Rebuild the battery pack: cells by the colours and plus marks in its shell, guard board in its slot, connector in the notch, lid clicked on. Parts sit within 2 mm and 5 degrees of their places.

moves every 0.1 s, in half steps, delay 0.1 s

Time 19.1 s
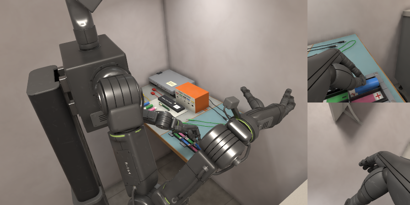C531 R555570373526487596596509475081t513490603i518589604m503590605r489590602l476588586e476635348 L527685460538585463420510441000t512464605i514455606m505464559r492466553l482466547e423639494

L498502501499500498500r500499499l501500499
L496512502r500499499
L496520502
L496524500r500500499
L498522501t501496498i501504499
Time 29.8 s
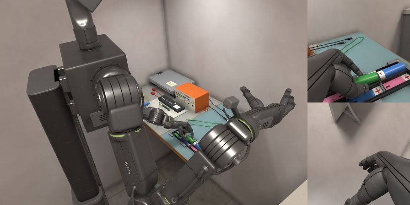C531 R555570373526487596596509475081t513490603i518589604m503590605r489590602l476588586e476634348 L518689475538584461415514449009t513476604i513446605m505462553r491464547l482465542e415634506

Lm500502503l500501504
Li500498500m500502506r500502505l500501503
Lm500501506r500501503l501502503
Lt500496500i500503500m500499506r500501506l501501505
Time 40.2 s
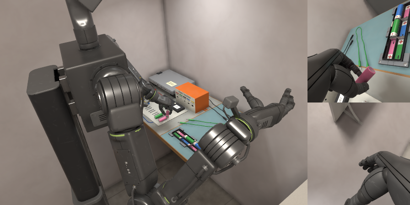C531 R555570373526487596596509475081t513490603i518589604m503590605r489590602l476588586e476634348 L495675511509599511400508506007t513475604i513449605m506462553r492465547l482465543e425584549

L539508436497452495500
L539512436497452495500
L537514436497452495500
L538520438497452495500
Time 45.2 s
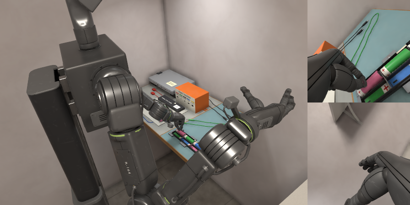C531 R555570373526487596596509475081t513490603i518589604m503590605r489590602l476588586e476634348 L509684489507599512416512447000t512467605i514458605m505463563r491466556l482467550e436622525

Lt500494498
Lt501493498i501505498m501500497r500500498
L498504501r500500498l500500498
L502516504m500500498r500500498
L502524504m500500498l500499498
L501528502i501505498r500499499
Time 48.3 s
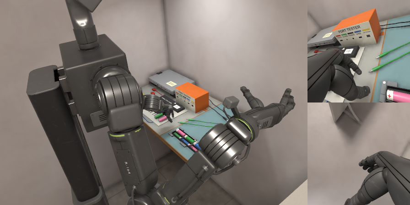C531 R555570373526487596596509475081t513490603i518589604m503590605r489590602l476588586e476634348 L499678505529596498474505404017t513481604i513440605m506463562r492466555l482468550e406634502

L471502535496456479500e475516396
L470504533498456479500e483510412
L471506532498456479500
L473508531500456478500
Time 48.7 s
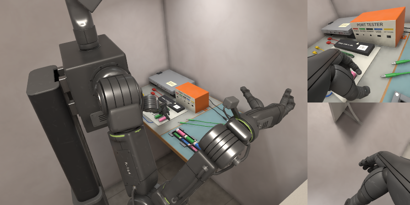C531 R555570373526487596596509475081t513490603i518589604m503590605r489590602l476588586e476635348 L495678511540592503500504400017t513481604i513440605m506463562r492466555l482468550e401637486

L475510530500456478500
L475512530503458479500
L475512530504458478500
L474516529505458479500
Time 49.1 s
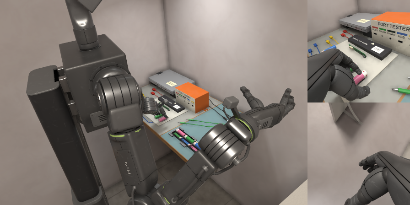C531 R555570373526487596596509475081t513490603i518589604m503590605r489590602l476588586e476634348 L491680517549586514525502403017t513481604i513440605m506463562r492466555l482468550e400637477

L476520528507458479500e515504468
L480526523507464483500e519504475
L485530519506470486500e519504484
L490522512
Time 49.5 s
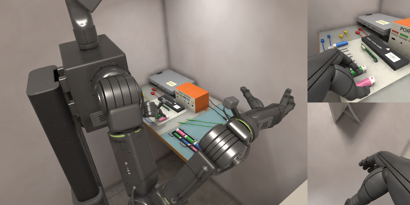C531 R555570373526487596596509475081t513490603i518589604m503590605r489590602l476588586e476634348 L487682522553580528545501411017t513481604i513440605m506463562r492466555l482468550e402638472

hold
hold
hold
L503508501500498500500
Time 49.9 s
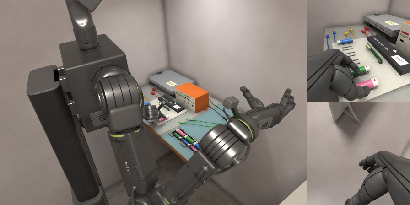C531 R555570373526487596596509475081t513490603i518589604m503590605r489590602l476588586e476634348 L486685524554577535554500416017t513481604i513440605m506463562r492466555l482468550e404638471

L507518501
L507524501
L503524501
L499520503
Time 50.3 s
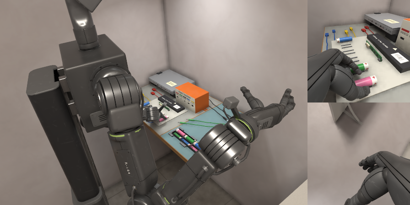C531 R555570373526487596596509475081t513490603i518589604m503590605r489590602l476588586e476634348 L487688524554577535555500417017t513481604i513440605m506463562r492466555l482468550e405638471

L498514501t500497500i500503500
L498510501t500495500i500505500
Lt500495500i500505500
Lt500495500i500505500
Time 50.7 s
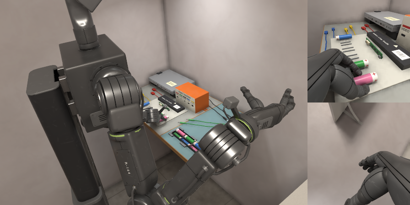C531 R555570373526487596596509475081t513490603i518589604m503590605r489590602l476588586e476634348 L487691524554577535555500416012t513478605i513444605m506463562r492466555l482468550e406639471

Lt500496500i500505500
L498500501t500496500i500501500
Lt500499499i500503499
Lt500494498i501508498m500500499r500500499l501499499
Lt501490497i502512496m500500497r500500498l501500498
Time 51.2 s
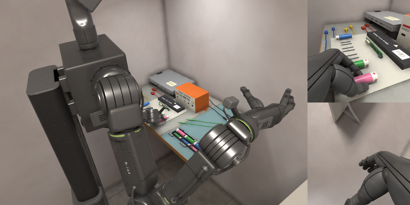C531 R555570373526487596596509475081t513490603i518589604m503590605r489590602l476588586e476634348 L487691524554577535555500416007t513474605i513446606m506463562r492466555l482468550e406639471

Lt501488497i502513496r500500497l501500498
Lm500500497l501500498
Lm500500497r500500498l501500498
Lr500500498l500500498
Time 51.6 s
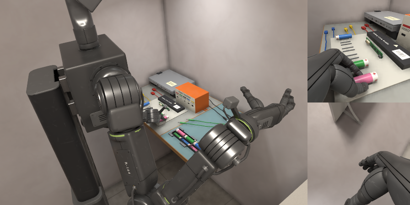C531 R555570373526487596596509475081t513490603i518589604m503590605r489590602l476588586e476634348 L487691524554577535555500416006t513474604i513448605m506463558r492467552l483467547e406639471

L500500500m500500497r500500498l500500498
hold
Lm500500498r500500498l500500498
Lm500500498
hold
Lm500499498r500499499l500499499
hold
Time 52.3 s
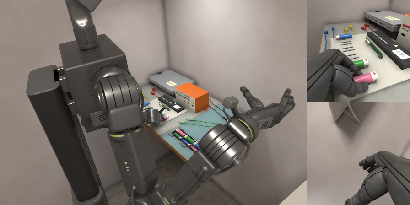C531 R555570373526487596596509475081t513490603i518589604m503590605r489590602l476588586e476634348 L487691524554577535555500416006t513473604i513447605m506463553r492466549l482467544e406639471

L500496500
L499486498
L504470491r499499499l500499499
L508454480
L517446467501506502500
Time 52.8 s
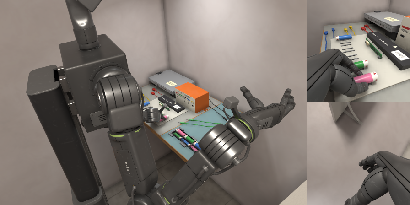C531 R555570373526487596596509475081t513490603i518589604m503590605r489590602l476588586e476634348 L488689524554577535555500416006t513474604i513448605m506462552r492466548l482466543e406639470

L522450455501514502500
L527458446502528504500r500499499e486496498
L529466443503538505500e479496511
L530472440505544506500e474496520
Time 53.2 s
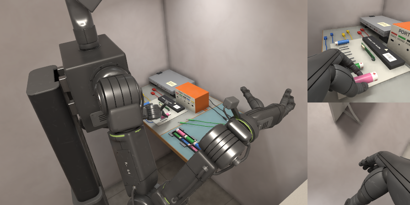C531 R555570373526487596596509475081t513490603i518589604m503590605r489590602l476588586e476634348 L491681517555577532549501413006t513474604i513448605m506462552r491465547l482465543e405638467

L532478439505548506500
L531484437505548506500
L533486436505550506500
L533490436507550505500e490496538
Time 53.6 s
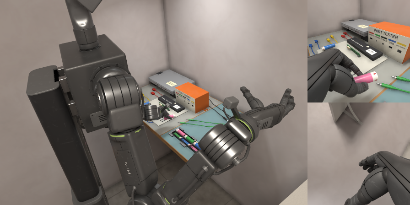C531 R555570373526487596596509475081t513490603i518589604m503590605r489590602l476588586e476635348 L497677506558579519525505403006t513474604i513448605m506462552r491464547l482465543e402638471

L535490436506550504500e495498547
L535494436506548504500e499498547
L534496438506548504500
L536498437508550503500
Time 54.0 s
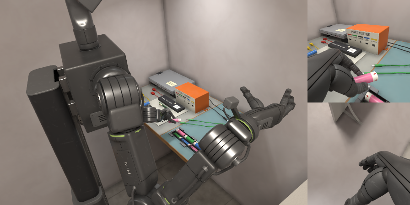C531 R555570373526487596596509475081t513490603i518589604m503590605r489590602l476588586e476634348 L503675494559580506496510401006t513474604i513448605m506462552r491464547l482465543e401637477

L535502436507550501500
L535502436507550501500
L535504436509550500500
L536506437509550500500
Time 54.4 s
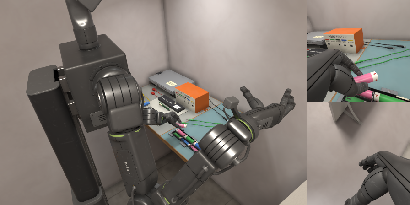C531 R555570373526487596596509475081t513490603i518589604m503590605r489590602l476588586e476634348 L509675483558581493468514406006t513474604i513448605m506462552r491464547l482465543e402637482

L536510437508550498500e529504539
L534512438508550498500e534504541
L534516438508550498500e539502541
L534520438507550496500e541502537
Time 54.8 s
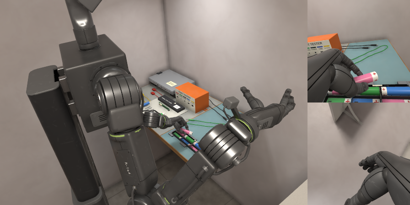C531 R555570373526487596596509475081t513490603i518589604m503590605r489590602l476588586e476635348 L515677472554582481443519420006t513474604i513448605m506462552r491464547l482465543e407638487

L533526441507550496500e547500535
L529530450507546496500e545500531
L521536462505538497500e539498528
L513530478503528496500e528500520
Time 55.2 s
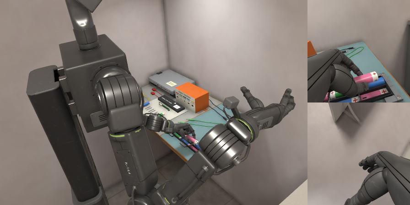C531 R555570373526487596596509475081t513490603i518589604m503590605r489590602l476588586e476634348 L520681461549582471423524440006t513474605i513448605m506462552r491464547l482465543e414638493

L506520490
hold
hold
hold
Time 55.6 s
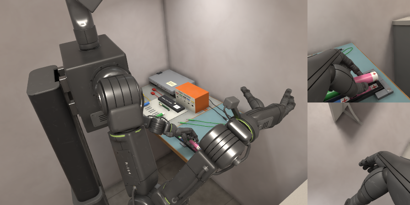C531 R556570373526487596596509475081t513490603i518589604m503590605r489590602l476588586e476635348 L522685458546582466417526450006t513474605i513448605m506462552r491464547l482465543e417638495

L498504501498502501500
L498508501
L498514501497502499500
L496516502
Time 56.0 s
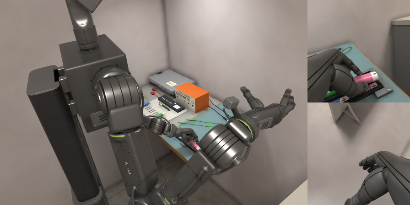C531 R555570373526487596596509475081t513490603i518589604m503590605r489590602l476588586e476635348 L522686458545582465416525451006t513474605i513448605m506462552r491464547l482465543e418638495

L496514502
L498512501
L501506497
L502502495t501491497i502509497
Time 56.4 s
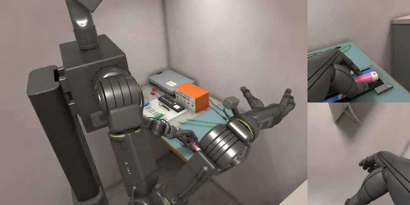C531 R555570373526487596596509475081t513490603i518589604m503590605r489590602l476588586e476635348 L522689458546581464417525451006t513474605i513448605m506462552r491464547l482465543e417639494

Lt500497499i500503499
Lt500501500i500499500
Lt500501500
Lt500502500i500498500
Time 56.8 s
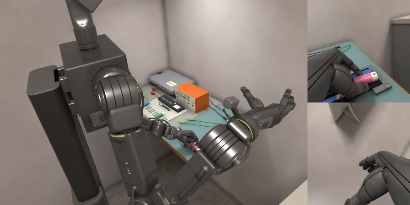C531 R555570373526487596596509475081t513490603i518589604m503590605r489590602l476588586e476635348 L523689457546581464417525451009t512475605i513446605m506462552r491464547l482465543e418639493

Li500498500
Lt501503500i500497500m500500502r500500501l500500501
L498500501m500501505r500501503l500501503
Lt500502500i500498500m500502506r500502504l501502503
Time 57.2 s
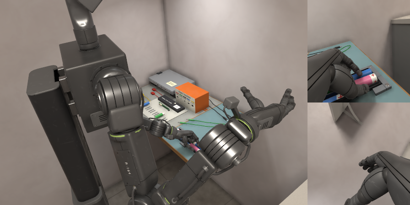C531 R555570373526487596596509475081t513490603i518589604m503590605r489590602l476588586e476635348 L523689457546581464417525451012t513478605i513444605m506462554r491464547l481465543e418639493

Lm500501505r500503503l501502503
L498498501499500503500t500496500i500502500m499500506r500501506l501501505
L498490501497494508500t500494500i500504500
L501482502492488515500
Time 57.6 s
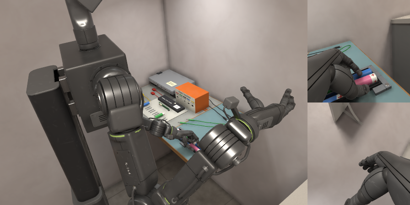C531 R555570373526487596596509475081t513490603i518589604m503590605r489590602l476588586e476635348 L523689457545582464416525451010t513477605i513444605m505464561r492467553l482468548e418639493

L499474503490484521500t500495500i500505500
L500474504488484521500t500495500i500505500
L499480503492488515500i500505500
Lt500495500i501505500
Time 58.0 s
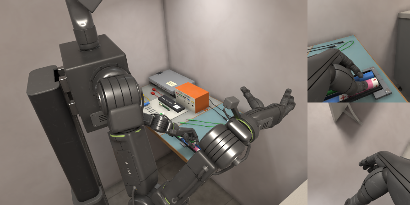C531 R555570373526487596596509475081t513490603i518589604m503590605r489590602l476588586e476635348 L523685458539584463419513443001t513470605i513450605m505463563r491466555l482467550e420639495

Lt500495500i501505500
Lt500495500i501505500
Lt500497499i500503499
Lt500493497i501508497m500500498r500500499l500500499
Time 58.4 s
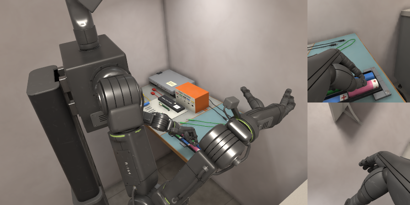C531 R555570373526487596596509475081t513490603i518589604m503590605r489590602l476588586e476635348 L523685457538585463420510441000t513466605i514455606m505463563r491466555l482467550e421639495

Lt501487496i502513495m500500497r500500497l500500498
Lt500493498i501505498l501500498
Lt500495499i500500501m501500497l501500498
Lm500500499r500499500l500499500
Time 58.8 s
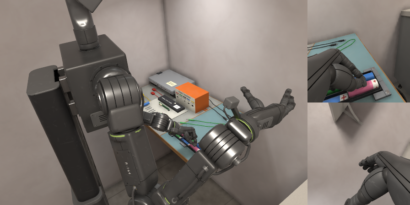C531 R555570373526487596596509475081t513490603i518589604m503590605r489590602l476588586e476635348 L523685457538585463420510441000t512466605i514458605m505463560r492466553l482467548e421639495

Lt501493498i501505498r500499500l500499500
Lt501494498i501505498r500499499l500499499
Lt501495499i501504499r500500499l500500499
Lt500498499i500499500m500500501r500500501l500500501
